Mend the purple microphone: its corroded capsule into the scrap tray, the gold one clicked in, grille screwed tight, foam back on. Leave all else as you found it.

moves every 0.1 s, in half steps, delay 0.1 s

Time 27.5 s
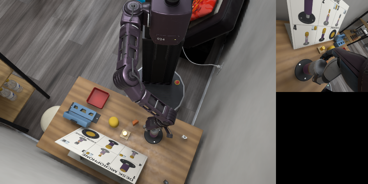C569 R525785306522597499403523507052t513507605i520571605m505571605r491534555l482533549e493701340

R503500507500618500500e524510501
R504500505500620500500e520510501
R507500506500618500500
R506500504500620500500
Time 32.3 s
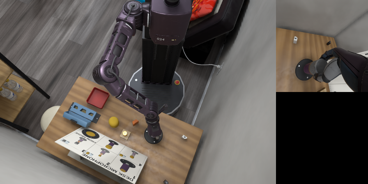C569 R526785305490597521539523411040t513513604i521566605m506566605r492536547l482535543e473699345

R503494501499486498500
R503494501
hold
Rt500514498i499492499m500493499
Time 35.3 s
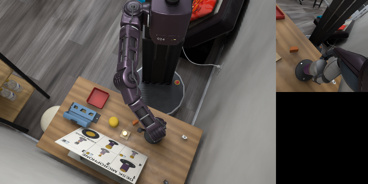C569 R526785306491598480538522590051t513507605i520571606m506571605r492533556l482533550e493706340

R506498498497618499500
R504498499499612498500
R504496499499572498500
R503498503500530500500
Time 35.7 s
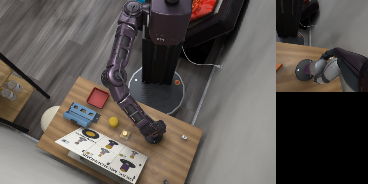C569 R526785306479598492591522536051t513507605i520571606m506571605r492533556l482533550e480704342

hold
R503500501
hold
hold
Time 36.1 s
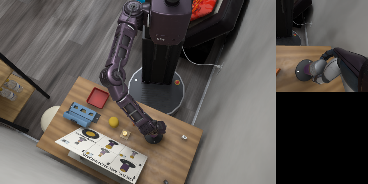C569 R526785306479597493593522531051t513507605i520571606m506571605r492533556l482533550e479703343

Rt500505500i500496500m500495500
R501498504500498500500
R501498502500496500500i500496500m500495500
R503500501500494500500t499499500i500495500m500495500
R503500503498486501500t500502500i500498500m500498500
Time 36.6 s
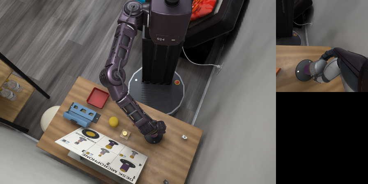C569 R526785306479598493592522532044t513511605i520567606m506567606r492533556l482533550e479703343

R501498504498472501500t500510499i499496499m499495499r500501498l501500499
R500498504500444500500t500519497i499494499m499493498r500500497l501500498
R500500504500418500500t500519497i499492499m500492498
R500500504500398500500t500519496i500490498m500489497r500500498l500500498
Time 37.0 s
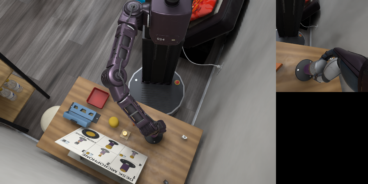C569 R526785306481597488584522550041t514512605i520566605m505566606r492534554l482533549e481705342

R500498504498390501500r500500498l500500498
R500498504499384503500r500500498
R497498503499384503500i499491499r500500498l500500498e552496495
R497498503501384502500e552482495
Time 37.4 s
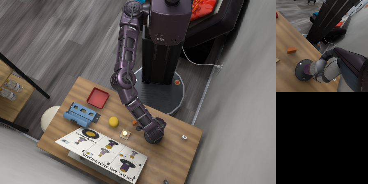C569 R526785306495597478527523594040t514512604i520565605m505565605r492534552l482533546e491708341

R498498501500384500500r500500498l500501498e543472496
R498498501498384501500
R498498501498384501500
R498498501498384501500t499519497m500491498r500501498l500501499
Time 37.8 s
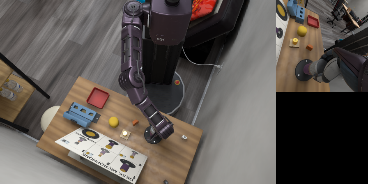C569 R525785306512597481451523584040t514512604i520564605m505565605r492533549l482534544e499704340

R499498498500384500500
R499498498500384500500
R500498500500384500500t498520496r499501499
R500498500499386498500e464480501
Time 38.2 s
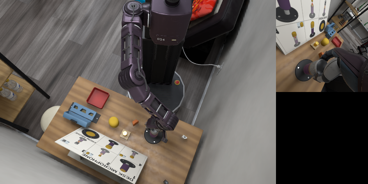C569 R525785305522598496405522522040t514512605i520564605m505565605r492534548l482535543e498699340

R502498499499386498500e448496503
R502498499499384498500e429514506
R503498501499384498500e426518509
R504498500499384498500
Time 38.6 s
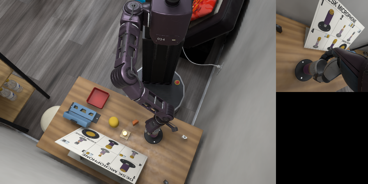C569 R525785305518598513419522446040t514512604i520564605m505565605r491535547l482535543e489698340

R504498500499384498500e440500513
R505496502501386497500e441502514
R505496502501386497500
R503494503501384497500e453502516
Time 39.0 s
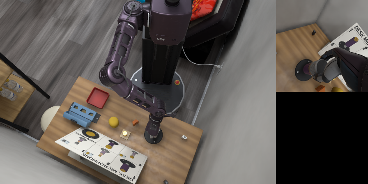C569 R526785305503597522482522404040t514512604i520565605m505565605r491535547l482535543e478699343

R503494503501390497500
R503494501499430496500
hold
hold
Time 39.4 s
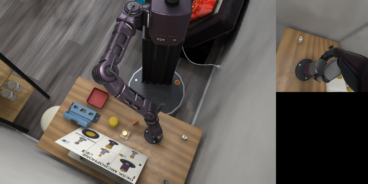C569 R526785305488597519549522416040t514512604i520565605m505565606r491535547l482535543e472699345

R500494500502500499500
Rt497519496m501490497r500501499
hold
hold
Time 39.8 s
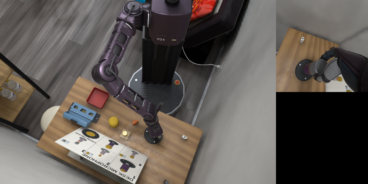C569 R526785305488597519551522417040t514512604i520565605m505565606r491535547l482535543e471699345

R501496502t499510499i499495500m499495499
R501498502500504500500t501500500i499500500m499500500r500499500
R501498502500506500500t500498500i500502500m499502500
R500498500500512500500t500496500i500504500m500504500
